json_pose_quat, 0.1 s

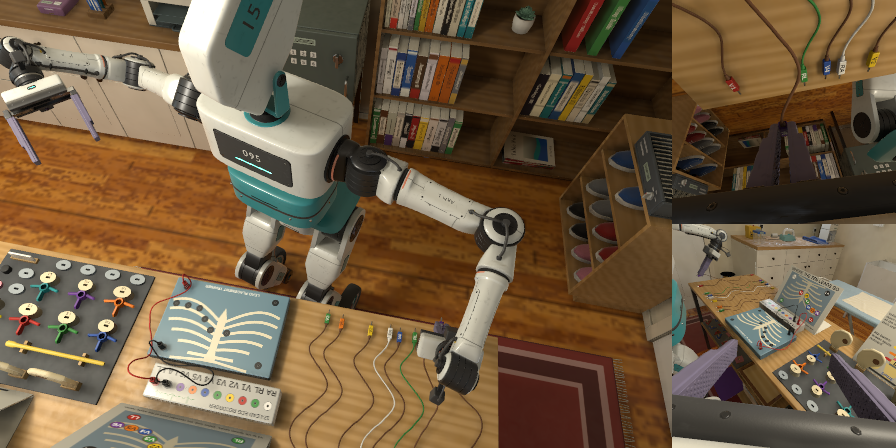R 309 -431 353, 42 79 -44, 88 -47 0, 128. L 199 541 122, -59 -15 -79, 24 -97 1, 11. Base. Camera 639 459 1145, -48 -24 -84, -47 88 2
{"right": {"position": [0.309, -0.431, 0.353], "rotation": [0.273, -0.727, -0.437, -0.453], "gripper": 0.128}, "left": {"position": [0.199, 0.541, 0.122], "rotation": [0.043, 0.939, 0.115, -0.322], "gripper": 0.011}, "base": [0.000, 0.000, 0.000]}

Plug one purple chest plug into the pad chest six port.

{"left": {"position": [0.201, 0.541, 0.129], "rotation": [0.039, 0.944, 0.108, -0.309], "gripper": 0.000}}
